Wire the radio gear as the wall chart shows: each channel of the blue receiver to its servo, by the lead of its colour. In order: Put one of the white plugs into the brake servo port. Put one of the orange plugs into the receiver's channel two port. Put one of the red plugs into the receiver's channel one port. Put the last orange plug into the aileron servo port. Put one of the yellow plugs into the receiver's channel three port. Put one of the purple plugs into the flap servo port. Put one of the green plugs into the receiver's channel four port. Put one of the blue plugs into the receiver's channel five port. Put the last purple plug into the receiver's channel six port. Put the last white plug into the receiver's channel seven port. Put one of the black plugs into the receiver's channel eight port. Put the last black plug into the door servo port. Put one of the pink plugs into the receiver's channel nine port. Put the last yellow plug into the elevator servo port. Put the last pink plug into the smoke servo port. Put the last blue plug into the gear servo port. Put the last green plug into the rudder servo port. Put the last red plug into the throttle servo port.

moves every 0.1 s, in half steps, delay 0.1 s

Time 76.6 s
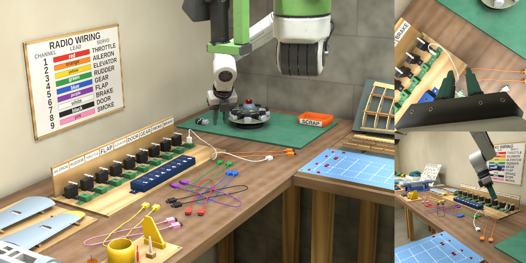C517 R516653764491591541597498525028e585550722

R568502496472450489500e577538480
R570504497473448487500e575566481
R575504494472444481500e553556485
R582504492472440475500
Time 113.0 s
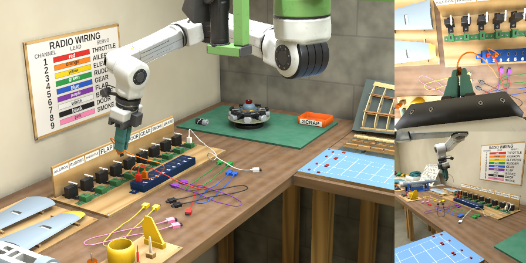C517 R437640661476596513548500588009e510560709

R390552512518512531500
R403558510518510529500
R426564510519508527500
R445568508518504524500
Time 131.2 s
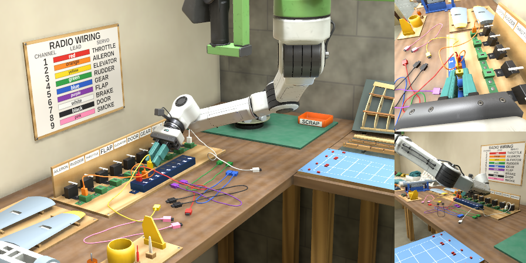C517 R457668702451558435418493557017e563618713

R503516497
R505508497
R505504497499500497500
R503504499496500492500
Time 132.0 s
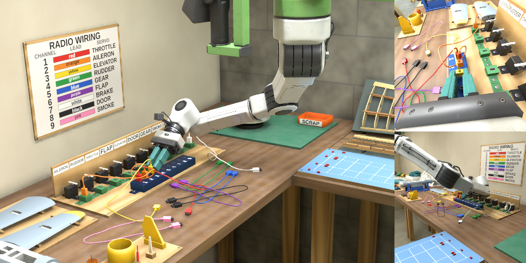C517 R458671702454558433418499557017e562619713

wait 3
R500506500
R500508500
R500510500
R500512500
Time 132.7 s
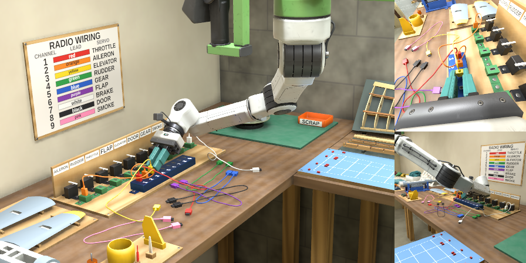C517 R458671702454558433418500557017e561619713

R500514500
R500514500
R500516500
hold
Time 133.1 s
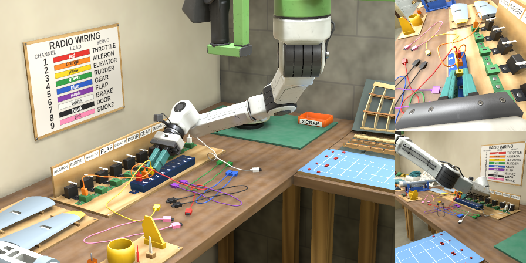C517 R458672702454558433418500557017e560620712

hold
R500504500
R500498500
hold
hold
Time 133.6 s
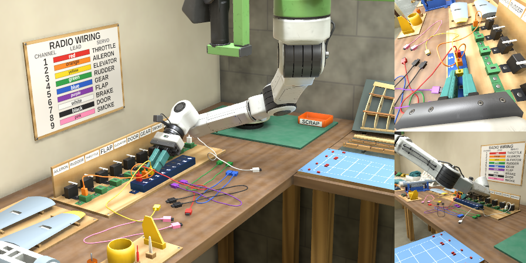C517 R458672702454559433418500557017e560620713

hold
hold
R500496500
hold
hold
R500500500
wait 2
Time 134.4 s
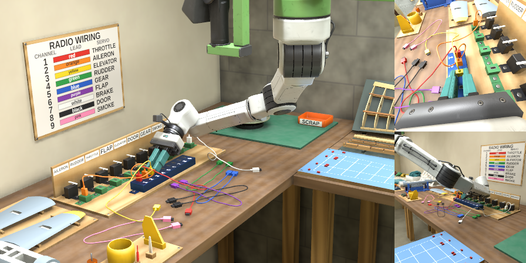C517 R458672702454559434418500557017e560619713

hold
R500500500500500500511
hold
hold
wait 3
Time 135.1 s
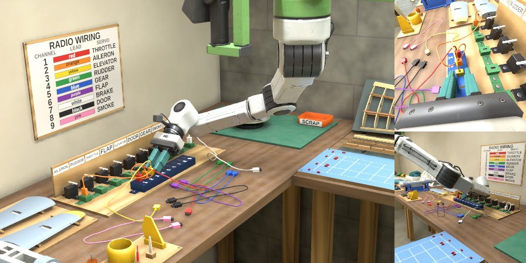C517 R458672702454559434418500557027e560619713

hold
hold
R505486504500498500500
R510470507503496499500
R515456511510488495500
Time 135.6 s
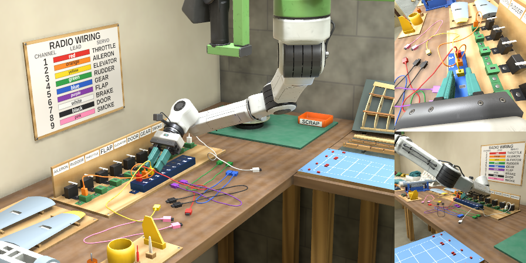C517 R459669702455560433417500556028e561617714

R520450510518478491500
R524446505525468487500
R527450500534458483500
R528460496540450485500
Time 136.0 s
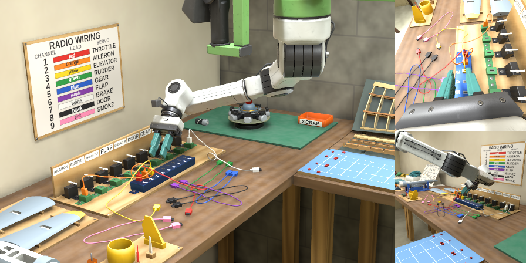C517 R463660704472572437408499539028e559607719

R531470493545446489500
R535482490546446493500
R535490488547446498500
R535500488547446502500
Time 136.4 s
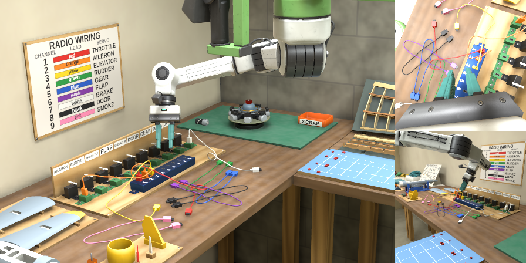C517 R470654702499592460400499500028e552588724

R537508488548446507500
R535514488546446512500
R535518488543446517500
R535524490542448521500
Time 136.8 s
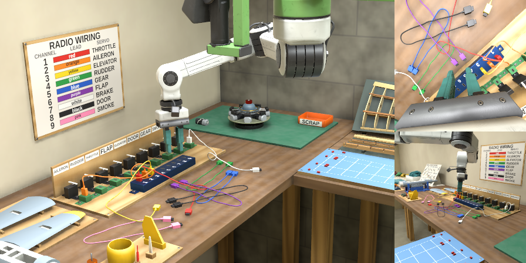C517 R478657700501600496409500460028e552575726

R535530490538450524500
R533534489530456524500
R528534490523464520500
R523528493515476513500
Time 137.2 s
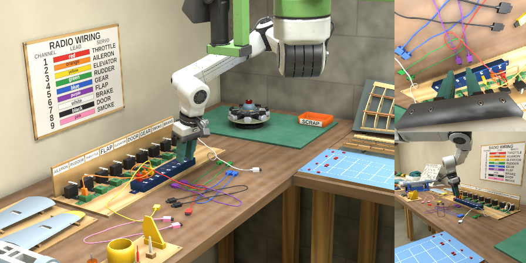C517 R485664698481596519429500430028e558571727

R516518495508488509500
R509510497503494505500
hold
hold
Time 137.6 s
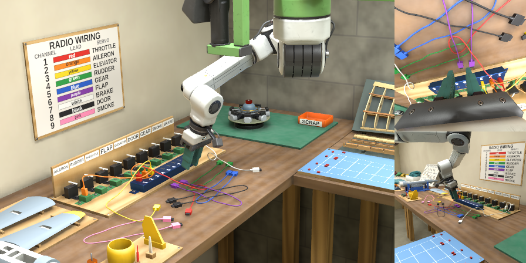C517 R488667696474594522436500424028e562573727

hold
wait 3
R494512506506500506497
R486528512514498515500
R481544515518496522500
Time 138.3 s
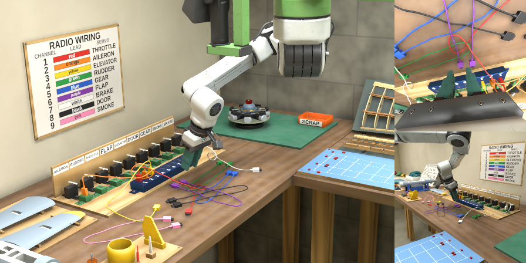C517 R487669697471592525436500423028e562574727

R480552517521496525500
R486548510517496520500
R492538504509498513500e516552490
R497524501
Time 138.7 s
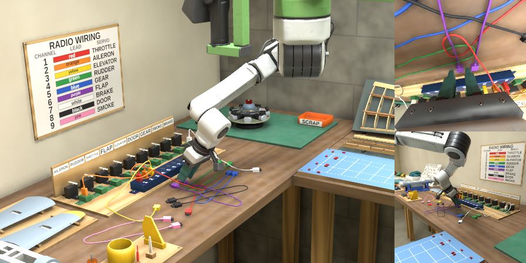C517 R483680700456583535438500421025e564587725

R500512500
R500504500
hold
hold
